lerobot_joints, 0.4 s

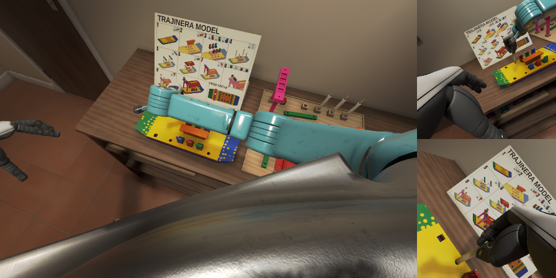R joints 41 -1 -59 68 -11 -84 77, 530 -36 121, 9 -9 -99, 92 -38 11, 4, tips 13 37 124, 22 55 125, 3 57 126. L joints 2 53 8 112 83 -77 -12, 375 326 263, -16 -25 -96, -84 54 0, 96, tips 15 12 123, 21 -106 124, 4 -106 125. Torso joints 465. Base. Head -17 63. Camera 87 -19 681, 43 -13 -89, -30 -96 0
{"right_j1.pos": 40.7, "right_j2.pos": -1.4, "right_j3.pos": -58.6, "right_j4.pos": 68.3, "right_j5.pos": -11.4, "right_j6.pos": -83.5, "right_j7.pos": 76.8, "right_grip.pos": 4, "right_thumb_x.pos": 13.0, "right_thumb_y.pos": 37.2, "right_thumb_z.pos": 124.0, "right_index_x.pos": 21.5, "right_index_y.pos": 54.8, "right_index_z.pos": 125.4, "right_middle_x.pos": 3.4, "right_middle_y.pos": 56.9, "right_middle_z.pos": 125.9, "left_j1.pos": 1.5, "left_j2.pos": 53.4, "left_j3.pos": 8.3, "left_j4.pos": 112.5, "left_j5.pos": 82.8, "left_j6.pos": -77.3, "left_j7.pos": -11.6, "left_grip.pos": 100, "left_thumb_x.pos": 15.2, "left_thumb_y.pos": 12.0, "left_thumb_z.pos": 123.1, "left_index_x.pos": 21.2, "left_index_y.pos": -105.7, "left_index_z.pos": 124.2, "left_middle_x.pos": 4.1, "left_middle_y.pos": -106.2, "left_middle_z.pos": 125.3, "t1.pos": 464.6, "forward.pos": 0.0, "left.pos": 0.0, "turn_left.pos": 0.0, "pan.pos": -17.2, "tilt.pos": 63.0}

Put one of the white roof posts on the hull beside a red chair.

{"right_j1.pos": 40.6, "right_j2.pos": -1.8, "right_j3.pos": -58.9, "right_j4.pos": 66.9, "right_j5.pos": -11.8, "right_j6.pos": -82.9, "right_j7.pos": 77.0, "right_grip.pos": 0, "right_thumb_x.pos": 13.0, "right_thumb_y.pos": 42.5, "right_thumb_z.pos": 122.5, "right_index_x.pos": 21.3, "right_index_y.pos": 53.3, "right_index_z.pos": 124.8, "right_middle_x.pos": 4.1, "right_middle_y.pos": 54.3, "right_middle_z.pos": 124.8, "left_j1.pos": 1.5, "left_j2.pos": 53.4, "left_j3.pos": 8.3, "left_j4.pos": 112.5, "left_j5.pos": 82.8, "left_j6.pos": -77.3, "left_j7.pos": -11.6, "left_grip.pos": 100, "left_thumb_x.pos": 15.2, "left_thumb_y.pos": 12.0, "left_thumb_z.pos": 123.1, "left_index_x.pos": 21.2, "left_index_y.pos": -105.7, "left_index_z.pos": 124.2, "left_middle_x.pos": 4.1, "left_middle_y.pos": -106.2, "left_middle_z.pos": 125.3, "t1.pos": 464.6, "forward.pos": -0.2, "left.pos": -0.2, "turn_left.pos": 0.0, "pan.pos": -17.1, "tilt.pos": 62.8}
